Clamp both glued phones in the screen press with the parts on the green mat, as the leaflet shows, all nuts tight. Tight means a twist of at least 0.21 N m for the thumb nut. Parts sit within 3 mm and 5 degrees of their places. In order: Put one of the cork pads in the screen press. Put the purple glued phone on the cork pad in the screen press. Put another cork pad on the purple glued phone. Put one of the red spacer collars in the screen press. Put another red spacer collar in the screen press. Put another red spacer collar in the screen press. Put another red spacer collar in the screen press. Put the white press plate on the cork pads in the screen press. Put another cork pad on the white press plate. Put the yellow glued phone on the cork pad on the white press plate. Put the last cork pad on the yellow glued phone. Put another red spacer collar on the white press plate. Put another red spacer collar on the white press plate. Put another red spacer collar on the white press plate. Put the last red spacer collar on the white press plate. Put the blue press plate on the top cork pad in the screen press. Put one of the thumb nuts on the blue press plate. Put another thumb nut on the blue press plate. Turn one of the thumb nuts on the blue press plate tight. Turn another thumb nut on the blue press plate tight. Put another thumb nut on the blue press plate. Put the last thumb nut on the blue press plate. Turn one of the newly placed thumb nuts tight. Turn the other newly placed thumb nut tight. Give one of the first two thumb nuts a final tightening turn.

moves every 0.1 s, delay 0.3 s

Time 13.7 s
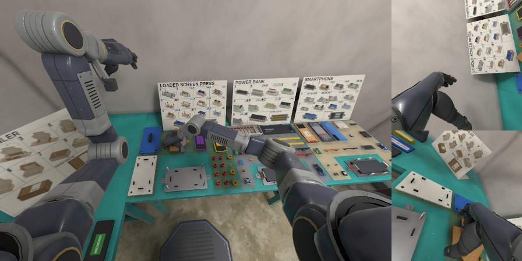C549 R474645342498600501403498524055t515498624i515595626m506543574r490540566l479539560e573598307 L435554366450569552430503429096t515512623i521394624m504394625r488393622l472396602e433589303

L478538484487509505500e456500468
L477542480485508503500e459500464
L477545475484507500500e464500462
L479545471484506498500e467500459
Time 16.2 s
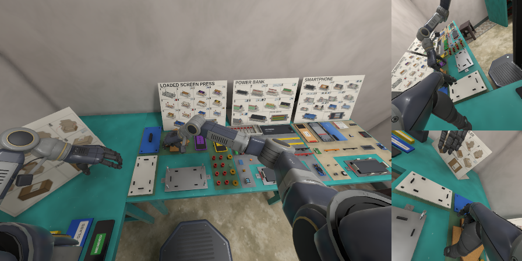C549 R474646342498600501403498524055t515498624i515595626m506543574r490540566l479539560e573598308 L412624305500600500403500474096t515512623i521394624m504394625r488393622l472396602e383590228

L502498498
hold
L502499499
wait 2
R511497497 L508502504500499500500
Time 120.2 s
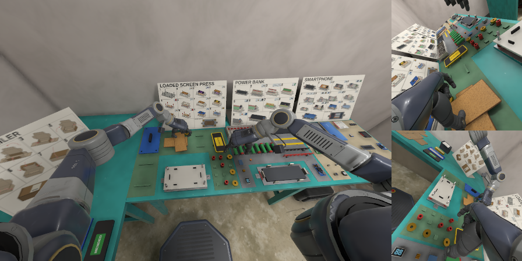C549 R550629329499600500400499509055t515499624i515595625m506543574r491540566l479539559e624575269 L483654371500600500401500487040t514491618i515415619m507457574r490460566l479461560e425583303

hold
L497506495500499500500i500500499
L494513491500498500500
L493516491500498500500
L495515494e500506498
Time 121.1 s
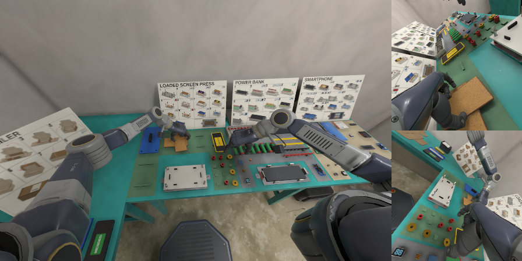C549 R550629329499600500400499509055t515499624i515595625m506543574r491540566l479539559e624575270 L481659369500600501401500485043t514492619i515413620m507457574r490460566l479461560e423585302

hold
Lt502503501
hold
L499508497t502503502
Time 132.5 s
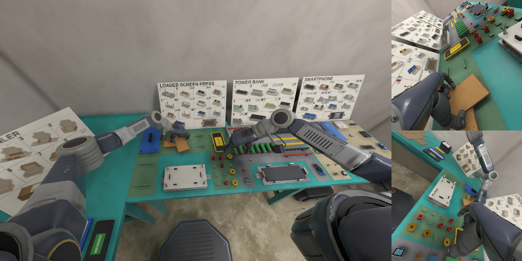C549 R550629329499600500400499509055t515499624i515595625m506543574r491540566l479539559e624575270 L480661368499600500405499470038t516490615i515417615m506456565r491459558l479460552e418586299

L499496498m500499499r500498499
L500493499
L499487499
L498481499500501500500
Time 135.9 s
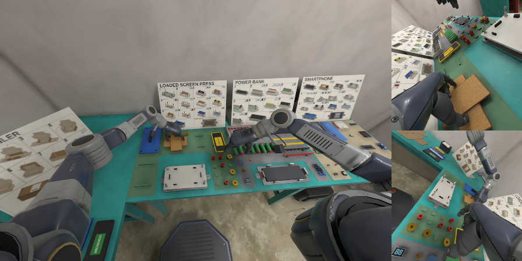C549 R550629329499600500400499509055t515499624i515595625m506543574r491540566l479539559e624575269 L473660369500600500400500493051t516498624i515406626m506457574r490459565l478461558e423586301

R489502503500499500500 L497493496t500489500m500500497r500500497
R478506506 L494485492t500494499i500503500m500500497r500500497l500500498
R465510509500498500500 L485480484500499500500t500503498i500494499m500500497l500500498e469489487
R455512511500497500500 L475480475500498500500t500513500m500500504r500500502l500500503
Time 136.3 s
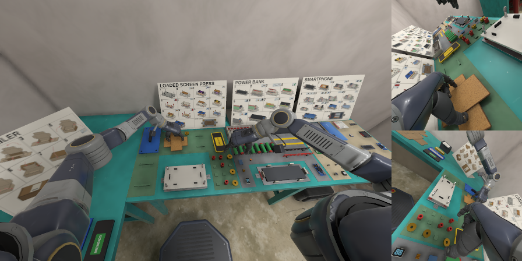C549 R549629329499600500400499509055t515499624i515595625m506543574r491540566l479539559e624575270 L473659369500600500400500492044t515493625i515411627m506456572r490460563l479461557e423586302

R452513512500497500500e474505541 L470482469500497499500l500499503
R469508508 L480489479m500500505l500499503
R491502502 L494496492r500500502l500500502
Lr500500502
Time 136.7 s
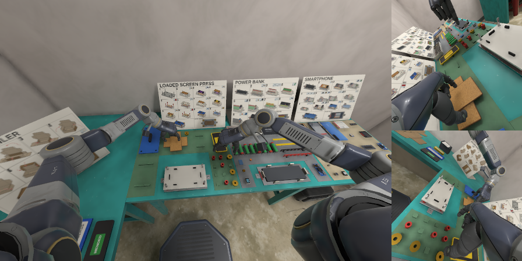C549 R535633333499600500400499506055t515499624i515595625m506543574r491540566l479539559e617578282 L466652362500600500400500491044t515492624i515410626m506456570r490460561l479461555e409582295

Lr500500502
hold
hold
R489502502500499500500 L492496492
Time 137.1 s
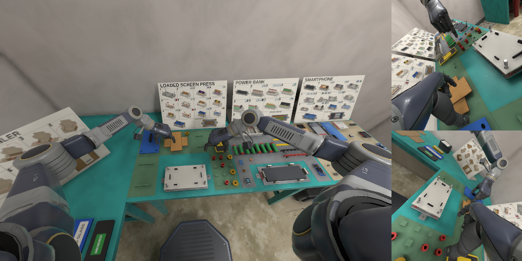C549 R528635336499600500400499505055t515499624i515595625m506543574r491540566l479539559e614578288 L462650357501600500401501489052t515499625i515408626m506456574r490460565l479460559e403582290

R478506506500498500500 L485492484500499500500
R466510509500497500500 L477488475500498500500
R457513512500496500500e466507531 L471485469500497500500e470492468
R453515513501495500500e460506533 L467483466500497500500e470490464
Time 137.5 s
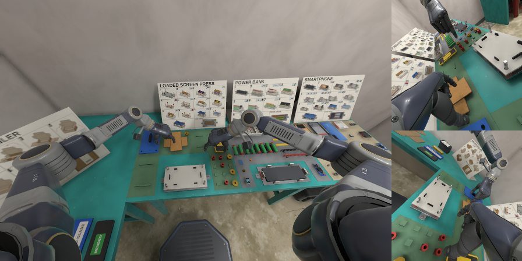C549 R526636336499600500400499504055t515499624i515595625m506543574r491540566l479539559e612579289 L461649356501600500401501489052t515499625i515408626m506456574r490460566l479460559e401582289

R451515514501495501500e457508530 L466482464500497500500e473490461
R451515514501495501500e453509526 L466482464499497500500e477491460
R452515514501495501500e451509522 L467483464499497500500e481491459
R454515514501495501500e450508518 L468483465500498500500e484491458
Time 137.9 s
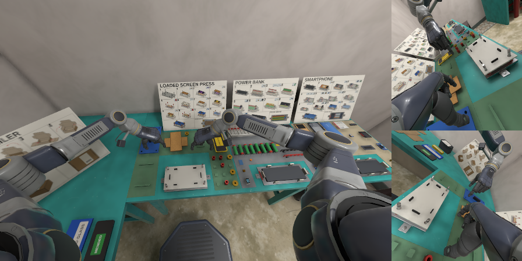C549 R509642342499600499400499498055t515499624i515595625m506543574r491540566l479539559e599582302 L449643344501600500401501485052t515499625i515408626m506456574r490460566l479460559e389579275

R458514512501496501500e452507513 L467483464500498500500e487491458
R468510509501497501500 L467482465499497500500e490489457
R479506507501498501500 L468482465499497501500
R489503504 L470483466499498501500
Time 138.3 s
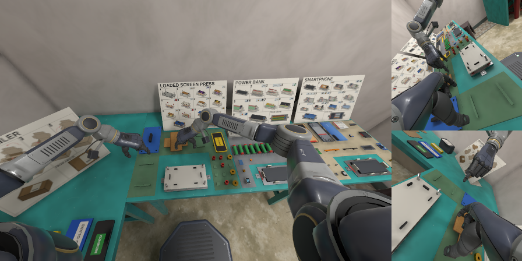C549 R487649348498600499401498490055t515499624i515595625m506543574r491540566l479539559e577585312 L434635328501600501402501481052t515499625i515408626m506456574r490460566l479460559e379574255

R495501501500499500500 L473484470500498500500
R498500500 L480488477499498500500
L486492484499499500500e500492484
L492496491e500494492
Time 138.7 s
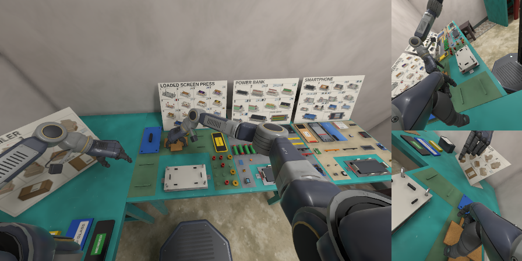C549 R477652352498600500401498487055t515499624i515595625m506543574r491540566l479539559e565587315 L419628313500600501403500477052t515499625i515408626m506456574r490460566l479460559e377570235

L496498495
hold
L501499499
hold
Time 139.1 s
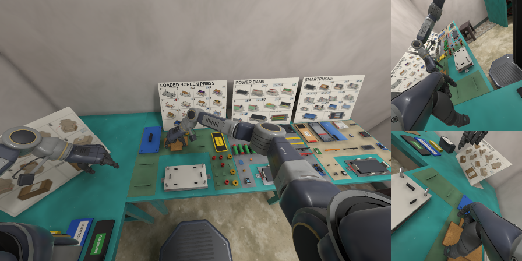C549 R476652352498600499401498486055t515499624i515595625m506543574r491540566l479539559e563587315 L412624305501600500403501475052t515499625i515408626m506456574r490460566l479460559e377568226

L501499499
hold
hold
R502499499 L502499499
R503499499 L503499499
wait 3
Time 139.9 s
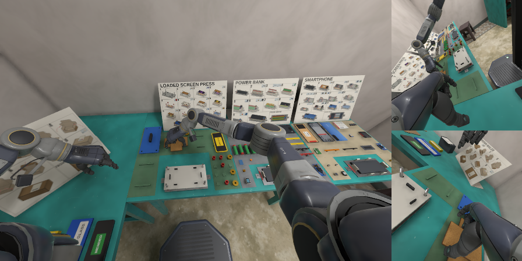C549 R476652352498600499401498486055t515499624i515595625m506543574r491540566l479539559e564587315 L412624305501600500403500475052t515499625i515408626m506456574r490460566l479460559e377568226

R501507500500501501500
R501515500
R500517500
R500514499t500505500i500494500
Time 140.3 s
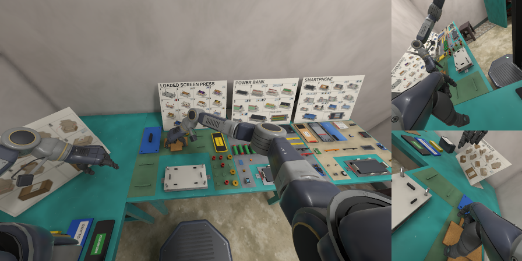C549 R476653352498600500401498486055t515499624i515595625m506543574r491540566l479539559e564587315 L412624305500600500403500475052t515499625i515408626m506456574r490460566l479460559e377568226

R501510499t500512500i500493500
R501506499i500493500
R501503499t500505500i500493500
Rt500502500i500493501
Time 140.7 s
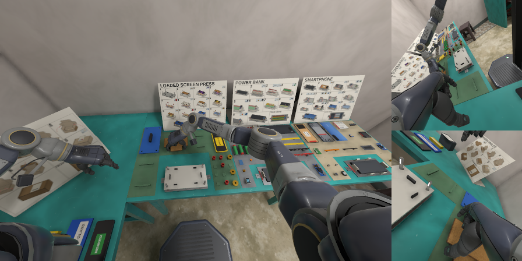C549 R476660352497600499401497486051t515501624i515592625m506543574r491540566l479539559e562591313 L412624305501600500403500475052t515499625i515408626m506456574r490460566l479460559e377568226

Rt501510500i501485500m500500498r499501498l500501498
Rt501520499i501479499m500500497r500500497l501500497
Rt501522498i501479498m500500497l501501497
Rt501523498i502479498m500500497r500500497l501501497
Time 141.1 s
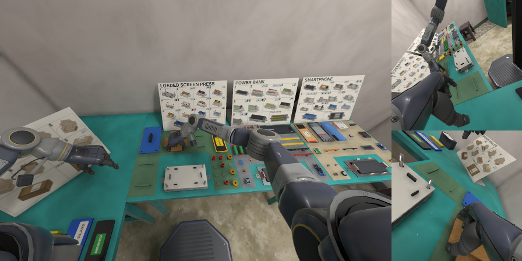C549 R476661353497600499401497487044t515506624i515587625m506543574r491540566l479539559e561592313 L412624305501600500403500475052t515499625i515408626m506456574r490460566l479460559e377568226

Rt501520498i502480498m500500497r500500497
Rt500507499i501495499m500500497l500500498
Rt499496501i499505501m500500497r500500497l500500498
R501496499t499488502i499513502m500500497l500500498
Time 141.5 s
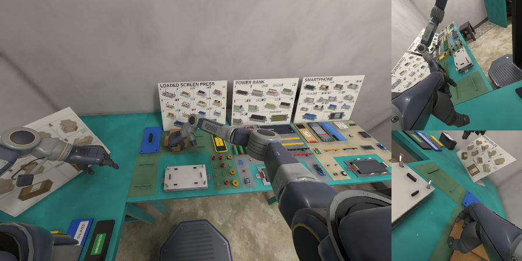C549 R476661353497600499401497487017t516524623i516568624m506543570r490540562l479540555e561592313 L412624305501600500403500475052t515499625i515408626m506456574r490460566l479460559e377568226

R501487498501501500500t499490501i498510501m500500506r500500505l500499505e506491504
R501478496501504500500t500488501i499512501m500500506
R502481495500506500500t500492500m500500506
R501491496i500505500m500500503
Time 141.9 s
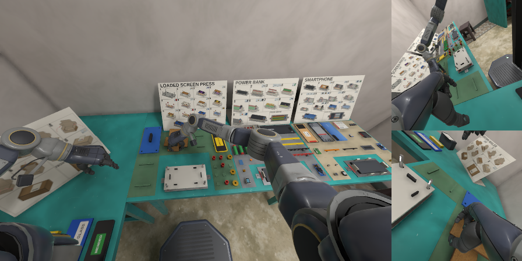C549 R476660352497600500401497487023t515520624i516574625m506543567r491540559l479540553e562592313 L412624305501600500403500475052t515499625i515408626m506456574r490460566l479460559e377568226

R501498498r499500502l500500501
hold
Rt500494500i500505500r500500501
Rt500488500i500512500
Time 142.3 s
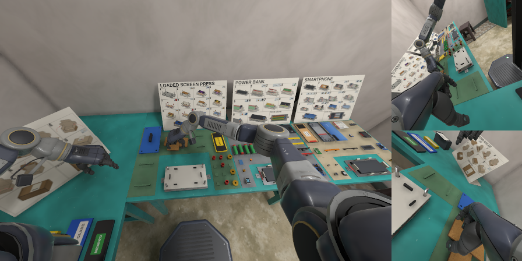C549 R476654351497600500400497492037t515511624i515583625m507543574r490540565l479539559e566587315 L412624305500600500403500475052t515499625i515408626m506456574r490460566l479460559e377568226

hold
hold
hold
hold
hold
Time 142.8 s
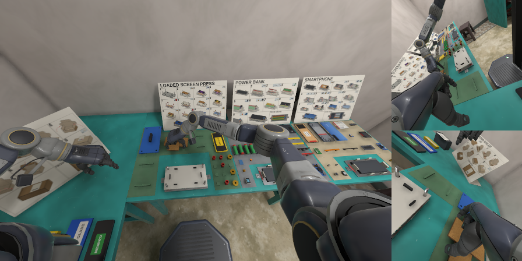C549 R476654351497600500400497492052t515501624i515593625m506543575r490540566l479539560e566587314 L412624305501600500403500475052t515499625i515408626m506456574r490460566l479460559e377568226

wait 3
R511496496500501500500 L503500501500497500500
R523492493 L506501504500493500500
R535487490500502500500 L510503508500489500500
R544484486500503500500e544492489 L513504511500485500500
R548483485500503499500e547489485 L514505513500483500500
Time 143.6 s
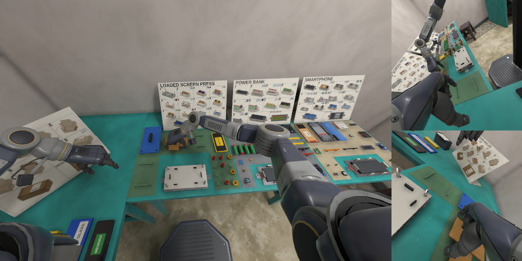C549 R478653351497600500400497493055t515499624i515595625m506543575r490540566l479539560e568587314 L412624305501600500404501473052t515499625i515408626m506456574r490460566l479460559e377568226

R549483484500503499500e545491480 L514506514500482501500
R549483484499503500500e543492476 L514506514501481501500
R550484485499503500500e541492473 L513505514501481500500
R550484485499503499500e538491471 L514505514501481500500
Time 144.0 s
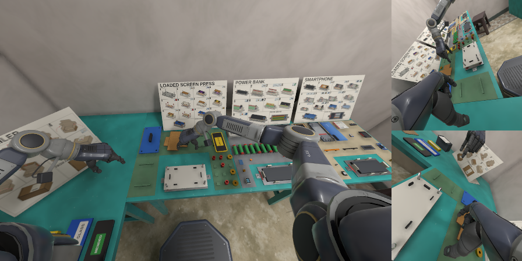C549 R495647346498600501400498497055t515499624i515595625m506543575r490540566l479539560e587584309 L417626310501600499412500453052t515499625i515408626m506456574r490460566l479460559e377569226

R549483485499503499500e535491468 L514506514500481500500
R549483485500503499500e532490466 L514506514500482500500
R549483485500503499500e529491464 L514506514500482500500
R548484485499502499500e525493463 L514505514500481500500
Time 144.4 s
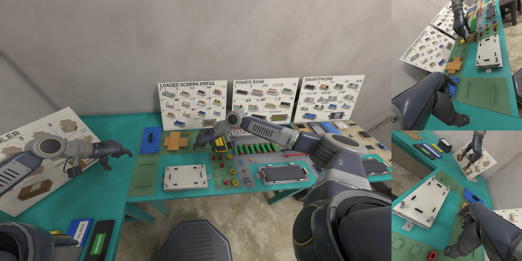C549 R517640339498600501400498502055t515499624i515595625m506543575r490540566l479539560e606581296 L422629317500600500429500430052t515499625i515408626m506456574r490460566l479460559e376567229

R544485487499502499500e520492466 L514505513501481500500
R533488490499502500500e514493474 L514506513501481500500
R523492493 L514506514500481500500
R513495496500501499500 L513506515500481500500
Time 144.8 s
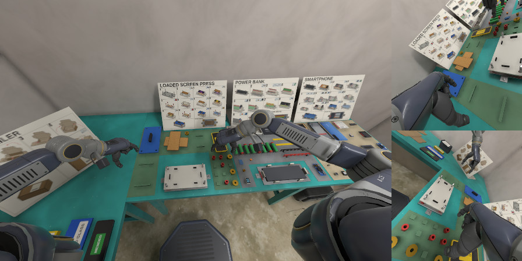C549 R538633333499600501400499507055t515499624i515595625m506543575r490540566l479539560e620577280 L428632324500600499451499413052t515499625i515408626m506456574r490460566l479460559e375561238

R507497497 L512506515501481500500
L513505515501480500500
L513505514500481500500
L513506514500481500500
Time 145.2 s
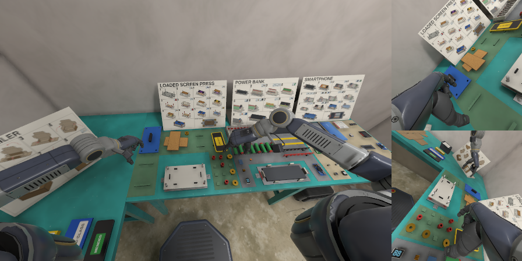C549 R549629329500600500400500509055t515499624i515595625m506543575r490540566l479539560e624575271 L434635331501600499478499403052t515499625i515408626m506456574r490460566l479460559e376567248

L513506514500481501500e516517533
L513506514500481501500
L514506514500481500500
L514506513500482500500
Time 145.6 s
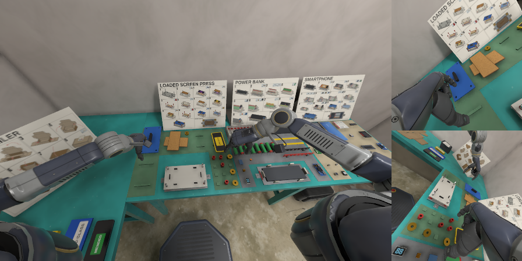C549 R550628329500600500400500509055t515499624i515595625m506543575r490540566l479539560e624574270 L440637337501600500507500400052t515499625i515408626m506456574r490460566l479460559e381579259

L513506513500482500500
L513506514500481500500e526509530
L513506514500481501500e528507530
L514506514500482501500e529508527
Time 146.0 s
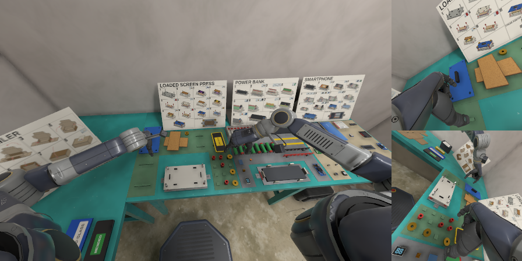C549 R550629329500600500400500509055t515499624i515595625m506543575r490540566l479539560e624575270 L446640344501600500535499406052t515499625i515408626m506456574r490460566l479460559e390586273

L514506514500482500500e530507525
L513506514500482500500e530505523
L513506514501482500500e531504521
L513505514501481500500e533503520
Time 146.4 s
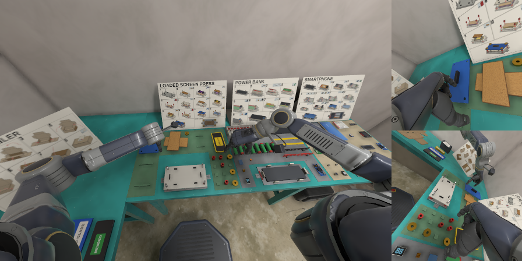C549 R550629329500600500400500509055t515499624i515595625m506543575r490540566l479539560e624575270 L452643350500600500560499420052t515499625i515408626m506456574r490460566l479460559e402590285

L512505514500481500500e534501519
L513506513500482500500
L513506514500482500500
L512506514500482500500
